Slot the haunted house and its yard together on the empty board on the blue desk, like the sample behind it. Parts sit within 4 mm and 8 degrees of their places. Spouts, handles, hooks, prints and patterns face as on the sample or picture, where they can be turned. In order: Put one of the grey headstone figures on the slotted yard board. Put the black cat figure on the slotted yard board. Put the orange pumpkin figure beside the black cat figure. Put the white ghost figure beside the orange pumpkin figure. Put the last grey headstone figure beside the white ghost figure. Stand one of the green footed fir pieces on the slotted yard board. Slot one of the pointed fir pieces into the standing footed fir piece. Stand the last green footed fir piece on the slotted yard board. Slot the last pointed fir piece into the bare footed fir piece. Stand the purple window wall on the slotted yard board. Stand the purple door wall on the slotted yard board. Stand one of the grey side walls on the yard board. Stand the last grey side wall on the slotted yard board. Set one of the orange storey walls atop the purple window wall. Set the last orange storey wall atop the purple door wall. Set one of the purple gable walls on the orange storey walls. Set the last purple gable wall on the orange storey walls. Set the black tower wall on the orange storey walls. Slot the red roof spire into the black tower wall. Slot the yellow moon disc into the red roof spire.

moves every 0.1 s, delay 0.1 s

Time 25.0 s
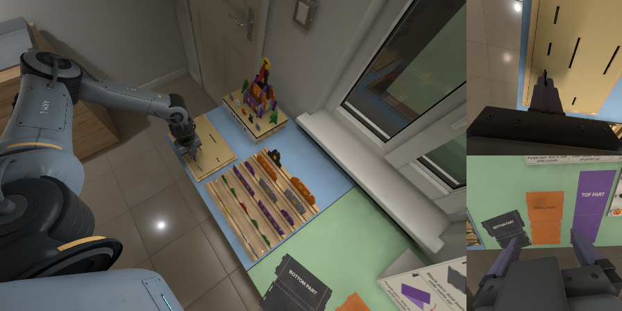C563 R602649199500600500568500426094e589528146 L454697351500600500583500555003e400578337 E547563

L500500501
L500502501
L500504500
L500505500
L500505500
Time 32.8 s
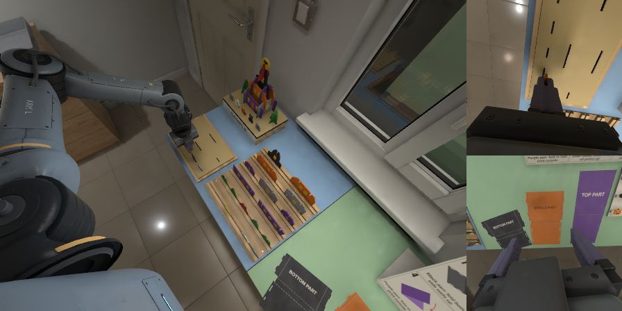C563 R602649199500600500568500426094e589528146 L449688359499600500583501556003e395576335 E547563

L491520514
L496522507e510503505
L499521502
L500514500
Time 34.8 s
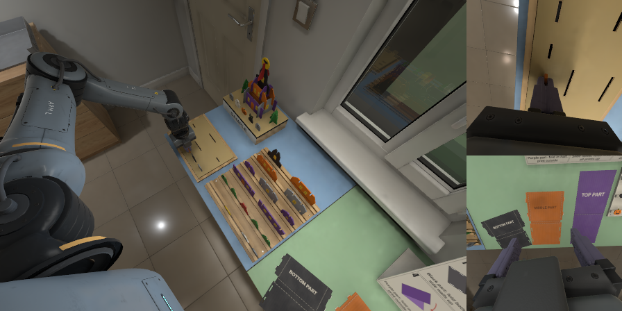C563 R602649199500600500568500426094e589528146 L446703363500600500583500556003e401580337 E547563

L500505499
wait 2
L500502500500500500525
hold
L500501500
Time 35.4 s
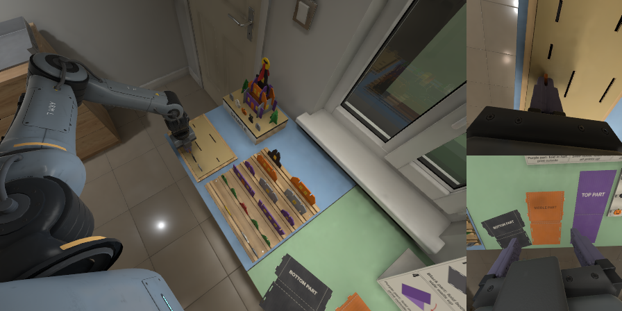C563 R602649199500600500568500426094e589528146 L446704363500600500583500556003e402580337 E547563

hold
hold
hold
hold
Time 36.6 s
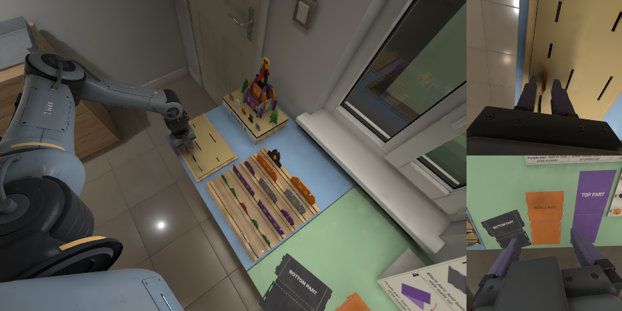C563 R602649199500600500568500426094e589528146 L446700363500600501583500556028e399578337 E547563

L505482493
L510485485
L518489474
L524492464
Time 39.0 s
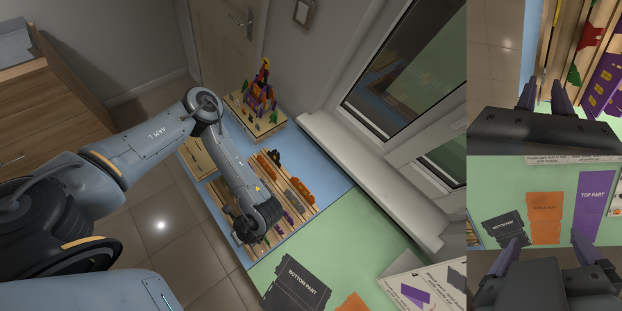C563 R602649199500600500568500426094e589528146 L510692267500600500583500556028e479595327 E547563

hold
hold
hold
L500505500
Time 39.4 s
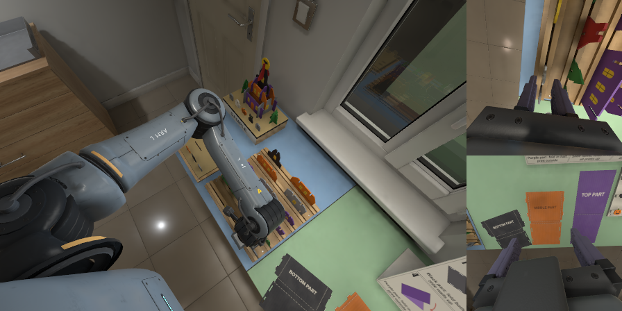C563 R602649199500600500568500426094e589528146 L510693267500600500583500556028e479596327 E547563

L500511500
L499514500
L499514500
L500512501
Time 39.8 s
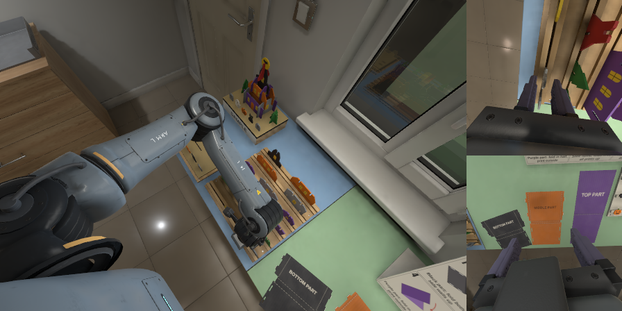C563 R602649199500600500568500426094e589528146 L509699267500600500583500556028e478599326 E547563

L500510500500500500472
L500507500
L500504500
hold
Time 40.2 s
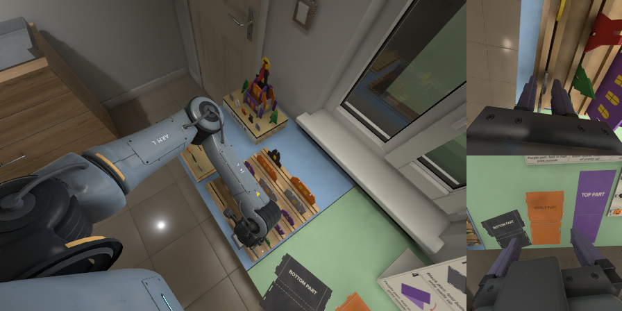C563 R602649199500600500568500426094e589528146 L510701267500600500583500556020e478601326 E547563

hold
hold
hold
L500496500
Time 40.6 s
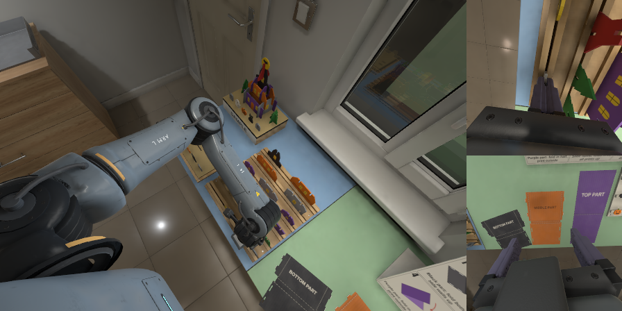C563 R602649199500600500568500426094e589528146 L510702267500600500583500556003e478601326 E547563

L500493500
L500489500
L500486501
L496485507
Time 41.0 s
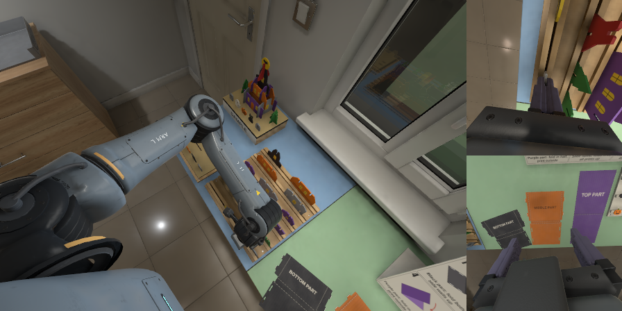C563 R602649199500600500568500426094e589528146 L510697267500600500583500556003e478598327 E547563

L490484514
L483483525e476483520
L478484533e466480524
L474486538e457479525
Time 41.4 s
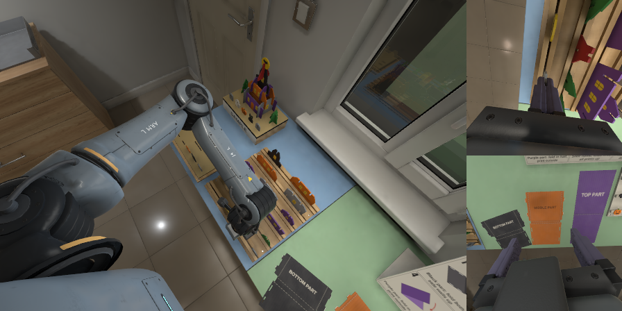C563 R602649199500600500568500426094e589528146 L503690278500600500583500556003e467591335 E547563

L472488540
L472490541
L473491542
L473492541
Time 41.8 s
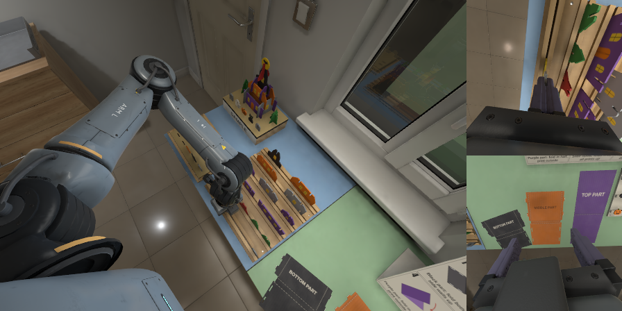C563 R602649199500600500568500426094e589528146 L490685296500600500583500556003e444583343 E547563

L472494541
L472496541e448486500
L472496542e452486496
L473496542e456488493
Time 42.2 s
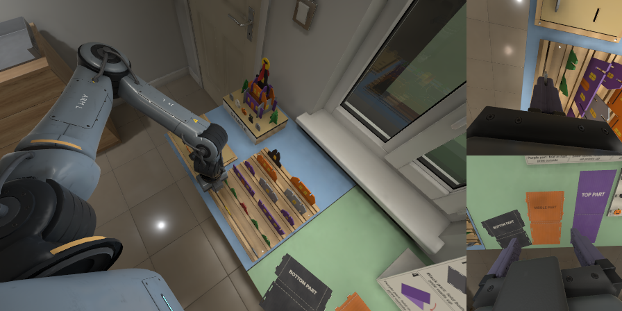C563 R602649199500600500568500426094e589528146 L478682315500600500583500556003e420577343 E547563

L473497541
L472499541
L472500541
L473500541
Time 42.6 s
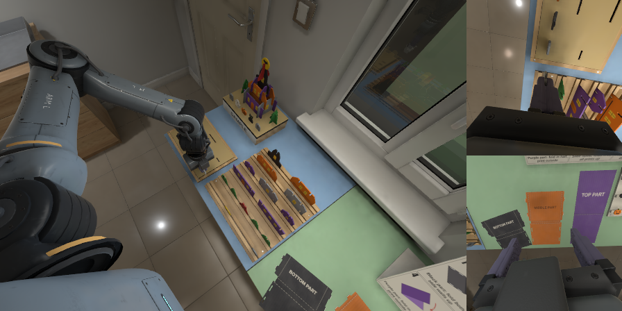C563 R602649199500600500568500426094e589528146 L464682336500600500583500556003e403574339 E547563

L473501541
L473502541
L472503542
L472505542
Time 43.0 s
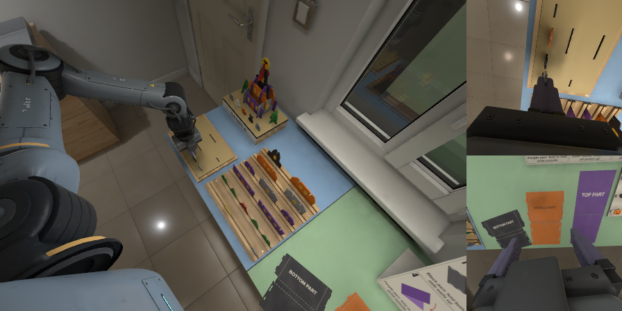C563 R602649199500600500568500426094e589528146 L453682352500600500583500556003e394573334 E547563

L473507541
L475508539
L477510535
L482513527e507500504
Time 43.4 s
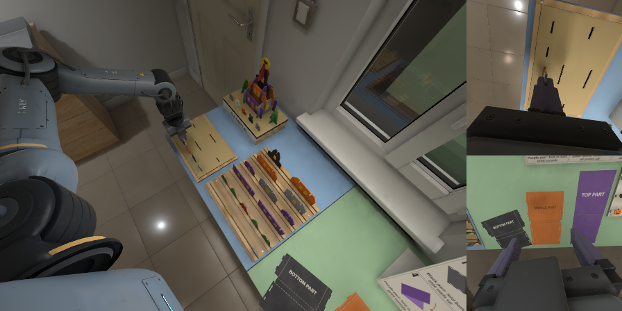C563 R602649199500600500568500426094e589528146 L442686369500600500583500556003e393574334 E547563

L488516518
L495519509
L498522501
L500517499
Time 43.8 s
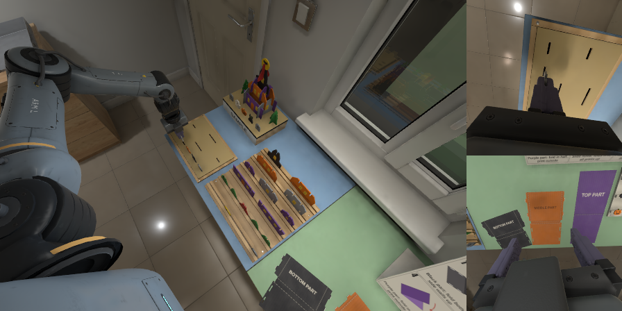C563 R602650199500600500568500426094e589528146 L438695374500600500583500556003e398576336 E547563

L500510500
L500505500
hold
hold
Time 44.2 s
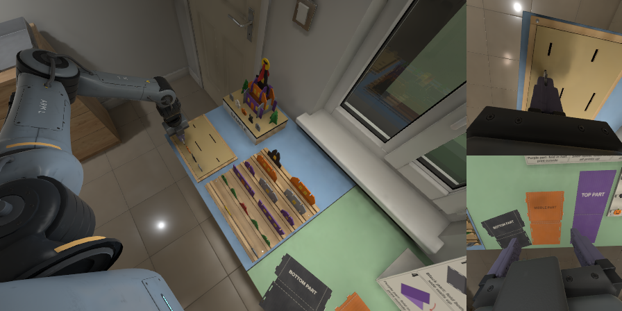C563 R602650199500600500568500426094e589528146 L438698374500600500583500556003e399577337 E547563

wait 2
L500502500
L500504501
L500505500
L500505500
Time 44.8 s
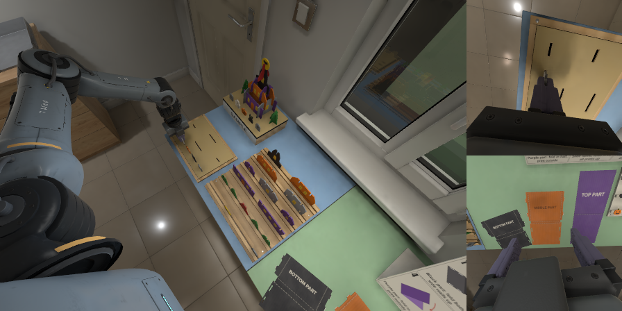C563 R602650199500600500568500426094e589528146 L438699374500600500583500556003e400578337 E547563

L500505500
L500504500
L500504500
L500505500
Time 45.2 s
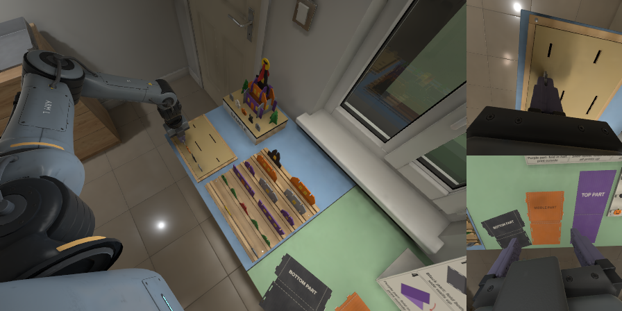C563 R602650199500600500568500426094e589528146 L438701374500600500583500556003e401579337 E547563

L500505499
L499505499
hold
hold
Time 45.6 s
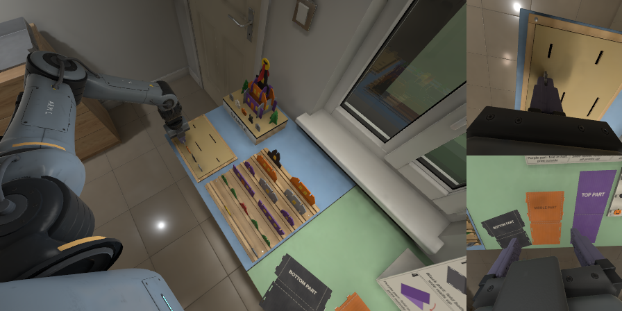C563 R602650199500600500568500426094e589528146 L438702374500600501583500556003e401579337 E547563

L500502499500500500525
L500501499
hold
hold
hold
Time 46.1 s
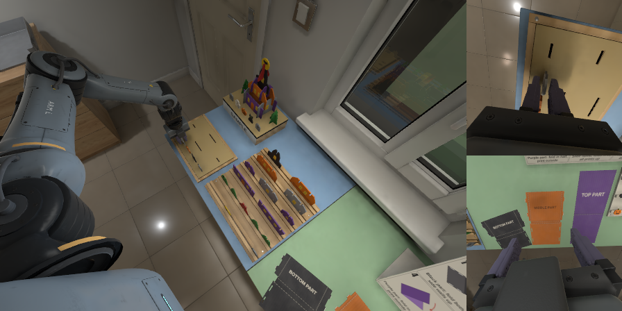C563 R602650199500600500568500426094e589528146 L438702374500600500583500556028e401579337 E547563

L500500501
hold
hold
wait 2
L500493500
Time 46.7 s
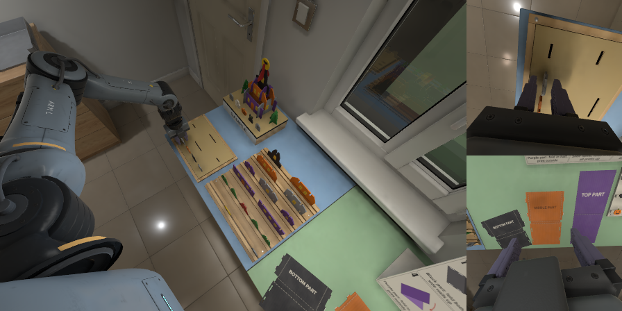C563 R602650199500600500568500426094e589528146 L438703374500600501583500556028e401579337 E547563

L500487500
L500483500
L500481499
L504483493
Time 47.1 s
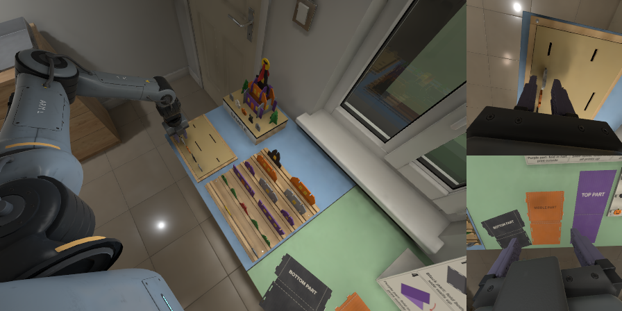C563 R602650199500600500568500426094e589528146 L438695374500600501583500556028e397576336 E547563

L510486486
L517490475
L523493466
L527494461
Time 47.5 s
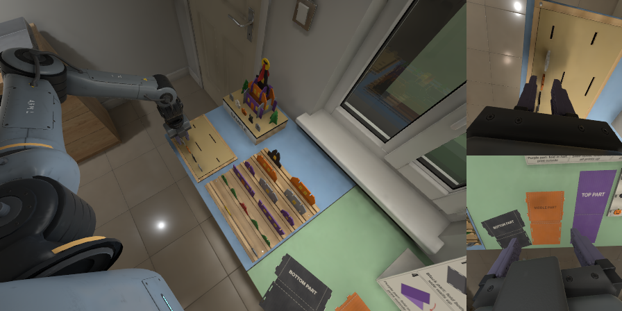C563 R602650199500600500568500426094e589528146 L446690363500600501583500556028e395575335 E547563

L528496458e506498504
L528498457e511499506
L529498457e517501508
L529499457e521503509
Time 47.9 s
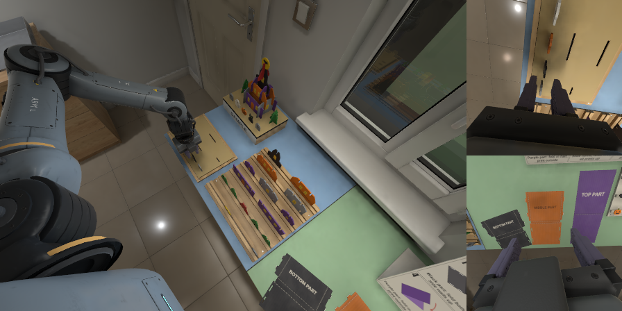C563 R602649199500600500568500426094e589528146 L458688344500600501583500556028e399574337 E547563

L529500458
L528502457
L528502457
L528502458
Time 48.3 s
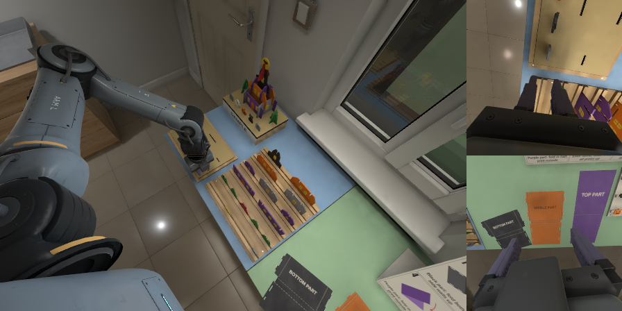C563 R602649199500600500568500426094e589528146 L471689325500600501583500556028e412578341 E547563

L528502458e542509508
L529503457e547510506
L529503458e548514502
L528503458e551514498
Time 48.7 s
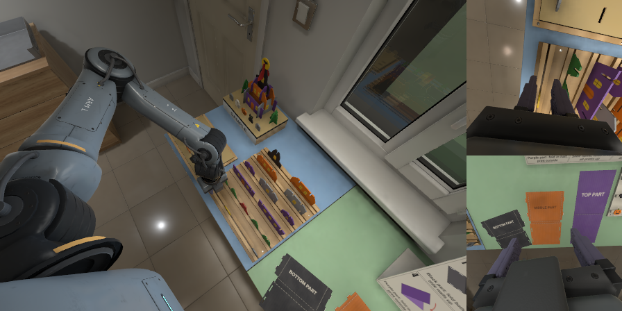C563 R602649199500600500568500426094e589528146 L484690306500600501583500556028e432583344 E547563

L528503458e553513495
L529504458
L529504457
L529503457
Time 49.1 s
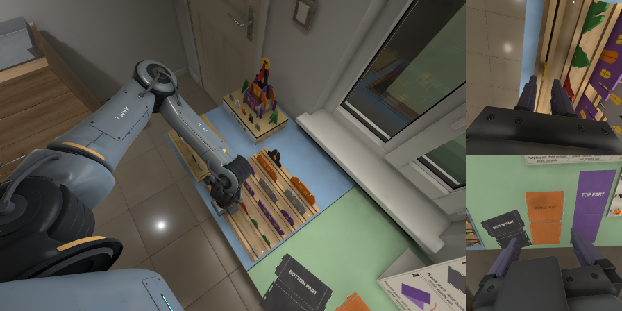C563 R602649199500600500568500426094e589528146 L497691287500600501583500556028e456590339 E547563

L528503457
L528503458e548512474
L528503458e546509472
L527503460e542508470
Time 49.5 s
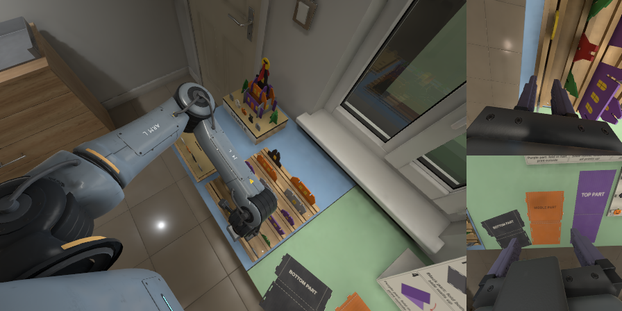C563 R602649199500600500568500426094e589528146 L511693266500600500583500556028e478596328 E547563

L524502463e540499471
L519501473e531495477
L513502483e517499485
L505501492e507501493
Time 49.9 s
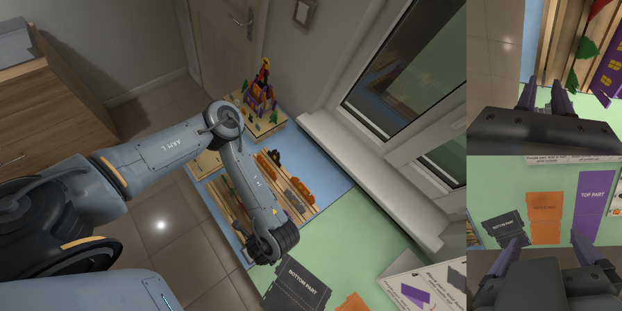C563 R602649199500600500568500426094e589528146 L518694255500600501583500556028e491596317 E547563

L501500497
hold
hold
L500506501
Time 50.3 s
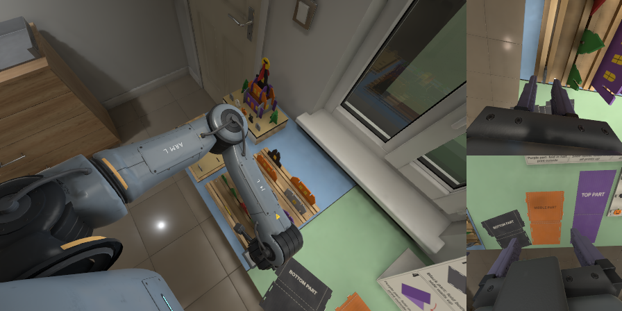C563 R602649199500600500568500426094e589528146 L518694255500600500583500556028e492596316 E547563

L500511501
L500514500499500500500
L500515500
L499513501
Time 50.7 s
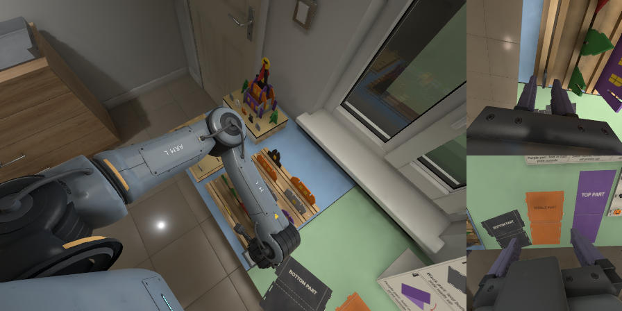C563 R602649199500600500568500426094e589528146 L518700255500600500583500556028e491599316 E547563

L499510500500500500472
L500507500
L501504500
hold
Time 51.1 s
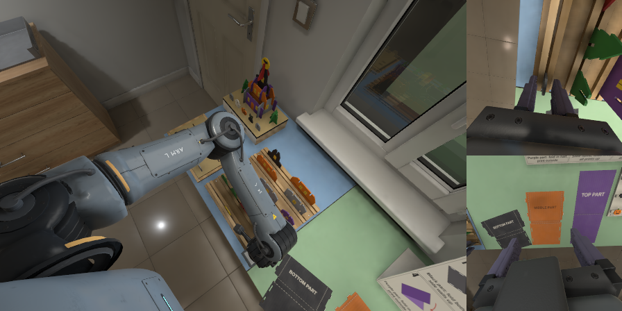C563 R602649199500600500568500426094e589528146 L518703255500600500583500556028e490601315 E547563

hold
hold
hold
hold
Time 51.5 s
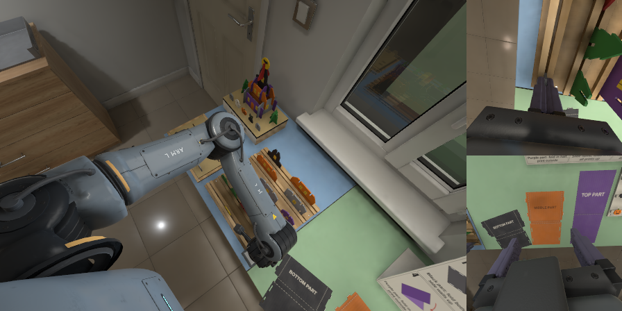C563 R602649199500600500568500426094e589528146 L518703255500600500583500556003e490601315 E547563

hold
L500496500
L500493500
L500490500
L499488501
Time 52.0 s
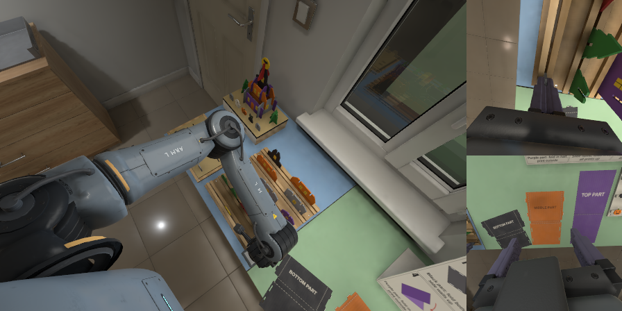C563 R602649199500600500568500426094e589528146 L518700255500600500583500556003e490600316 E547563

L495488507
L490488514
L483488525e482484523
L477489535
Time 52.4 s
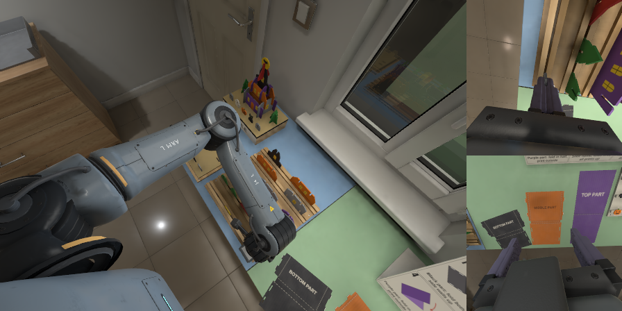C563 R602649199500600500568500426094e589528146 L514695261500600500583500556003e486595322 E547563

L473490541
L471491542
L471491542
L471492543
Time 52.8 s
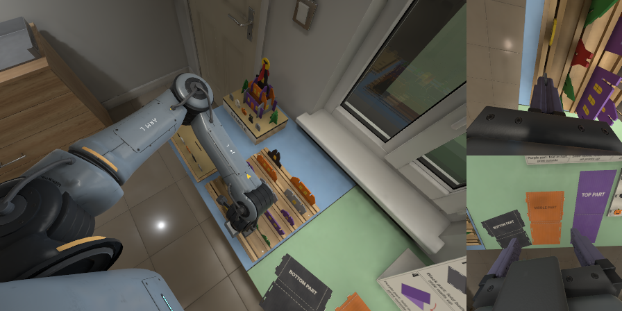C563 R602649199500600500568500426094e589528146 L501691280500600500583500556003e467588336 E547563

L471492544e448481521
L471493543e447480517
L471494543e445483512
L471494543e444485507
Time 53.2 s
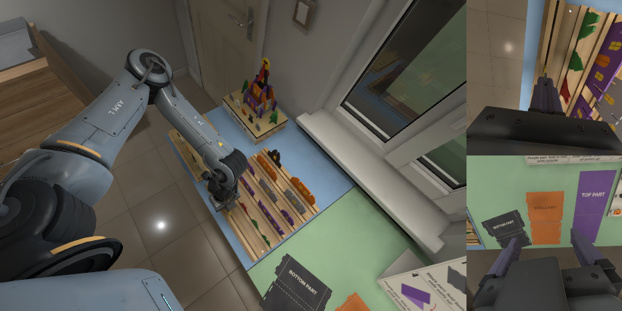C563 R602649199500600500568500426094e589528146 L487687302500600500583500556003e442580344 E547563

L471494543e445487502
L471495543e447488498
L471496543e452490494
L472496543e454491492
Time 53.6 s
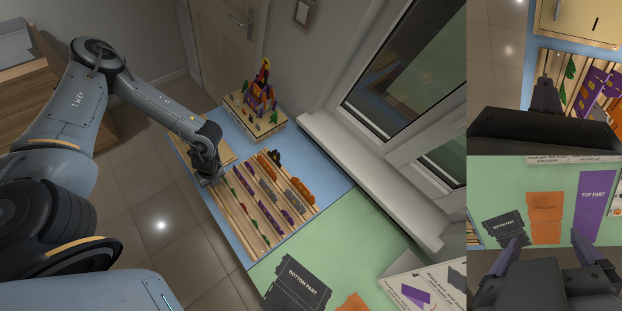C563 R602649199500600500568500426094e589528146 L475685319500600500583500556003e418575343 E547563

L472496543
L472497543
L471498544
L471498544
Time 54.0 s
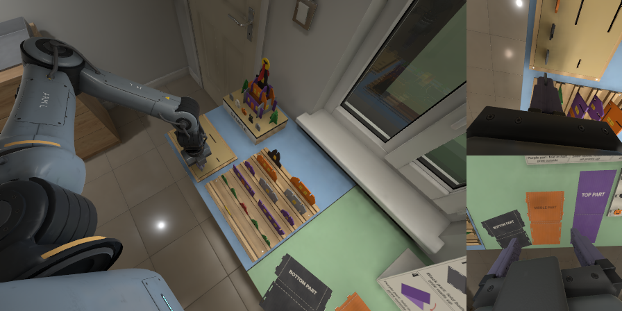C563 R602649199500600500568500426094e589528146 L462684338500600499583500556003e401573338 E547563

L471499543
L471500543
L471501543
L471503543
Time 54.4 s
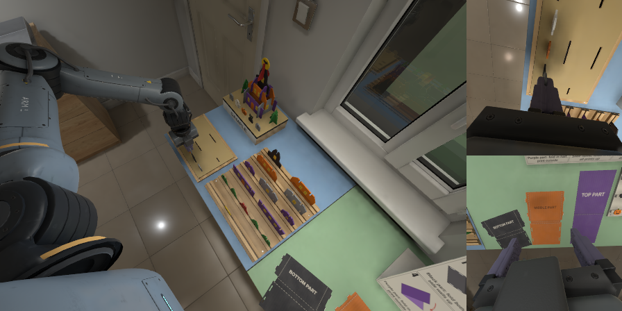C563 R602649199500600500568500426094e589528146 L449683358500600499583500556003e393572334 E547563

L472505543
L472506543
L473508541
L475511537
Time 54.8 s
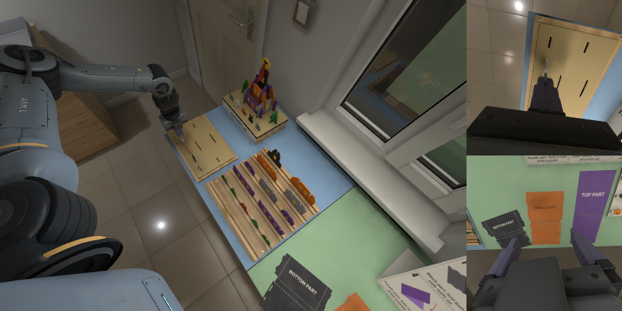C563 R602649199500600500568500426094e589528146 L437686377500600499583500556003e394573335 E547563

L481515528
L488518518
L494520509
L499521502
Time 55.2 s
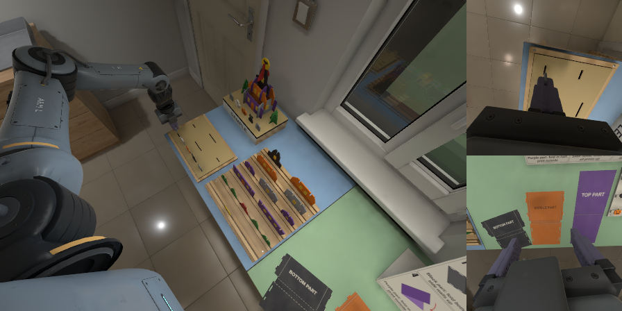C563 R602649199500600500568500426094e589528146 L431694386500600499583500556003e400577337 E547563

L500516500
L500509499
L500504500
hold
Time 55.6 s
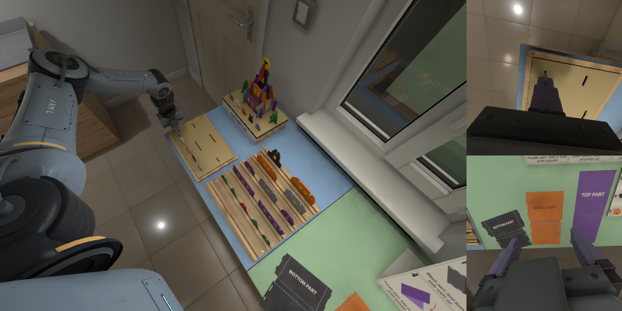C563 R602649199500600500568500426094e589528146 L431699386500600500583500556003e403579338 E547563

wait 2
L500501500
L500503500
L500505500
L500505500
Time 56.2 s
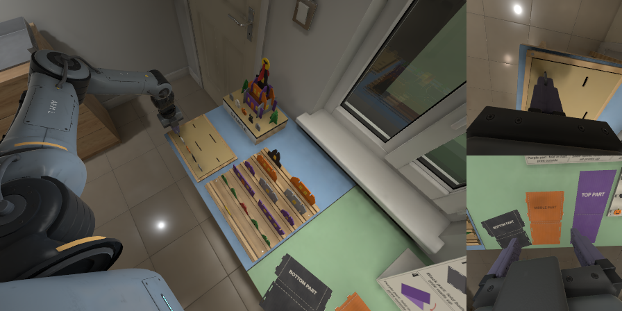C563 R602649199500600500568500426094e589528146 L431700386500600500583500556003e403579338 E547563

L500504500
L500504500e504499502
L500505500
L500506499
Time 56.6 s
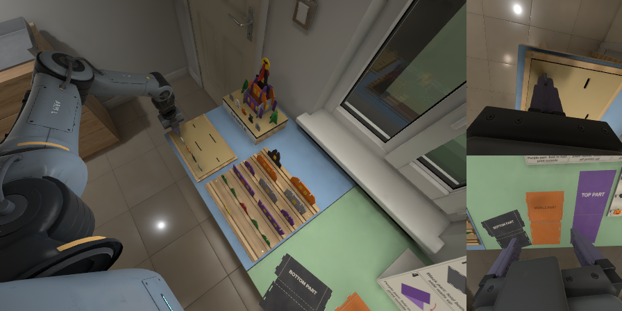C563 R602649199500600500568500426094e589528146 L431702386500600500583500556003e405579339 E547563

L500507499
L500501499
L500500500
L500498501
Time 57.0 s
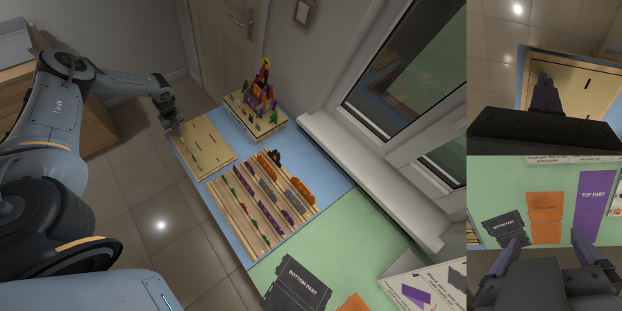C563 R602649199500600500568500426094e589528146 L431702385500600500583500556003e405579339 E547563

hold
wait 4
L500500500
L500501500
L500502500e498504498
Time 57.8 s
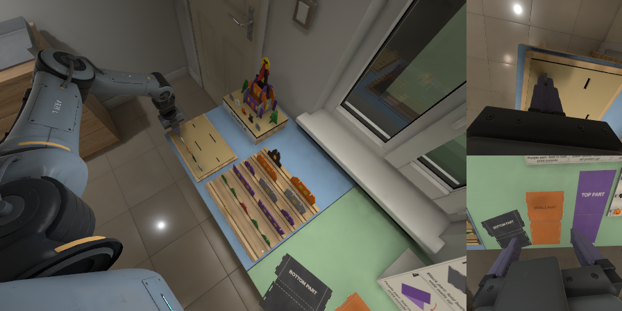C563 R602649199500600500568500426094e589528146 L431702386500600500583500556003e405579339 E547563

L500504500
L500504500
L500504500
L500505500
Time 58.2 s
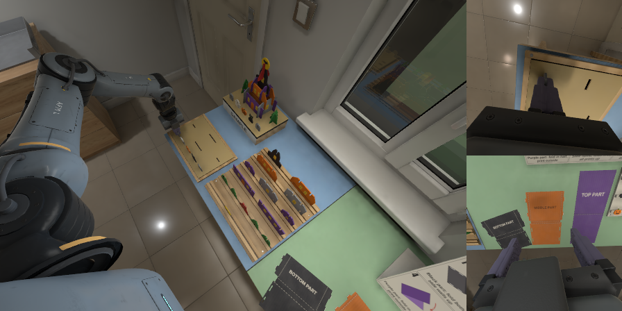C563 R602649199500600500568500426094e589528146 L431703386500600500583500556003e405581339 E547563

hold
hold
L500502500500500499525
L500501500
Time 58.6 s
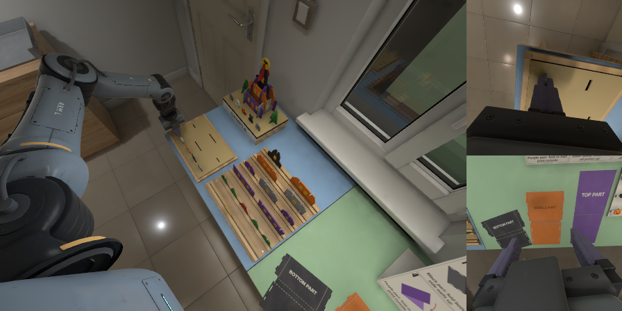C563 R602649199500600500568500426094e589528146 L431703386500600499583500556003e405581339 E547563

hold
hold
hold
hold
